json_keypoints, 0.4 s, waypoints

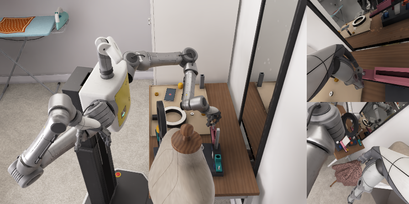R 129 -427 570, -3 -23 -97, 76 63 -17, 104, tips 9 -10 133, 25 112 135, 7 113 135, -11 113 131. L 593 201 150, 2 -5 -100, -70 -71 2, 8, tips 17 -34 122, 18 -69 124, 7 -48 72, -11 -45 65. Base. Camera 588 -1190 1515, -19 73 -65, 98 22 -4
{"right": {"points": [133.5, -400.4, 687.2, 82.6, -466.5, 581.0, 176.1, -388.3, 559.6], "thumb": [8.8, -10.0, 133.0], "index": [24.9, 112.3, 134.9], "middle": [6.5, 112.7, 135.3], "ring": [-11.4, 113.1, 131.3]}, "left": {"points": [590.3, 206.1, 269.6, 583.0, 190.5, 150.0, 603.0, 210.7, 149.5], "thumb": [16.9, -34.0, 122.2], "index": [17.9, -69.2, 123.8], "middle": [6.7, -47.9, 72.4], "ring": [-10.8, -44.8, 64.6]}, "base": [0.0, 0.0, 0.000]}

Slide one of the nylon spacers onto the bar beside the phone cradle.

{"right": {"thumb": [8.8, -9.9, 133.1], "index": [24.9, 112.2, 134.9], "middle": [6.5, 112.7, 135.4], "ring": [-11.4, 113.0, 131.4]}, "left": {"points": [591.9, 208.7, 261.2, 586.7, 195.6, 141.6, 600.8, 209.8, 141.1], "thumb": [17.0, -37.2, 121.2], "index": [18.1, -65.9, 122.6], "middle": [6.8, -48.0, 71.8], "ring": [-10.8, -44.7, 64.7]}, "base": [-0.1, 0.2, 0.000]}
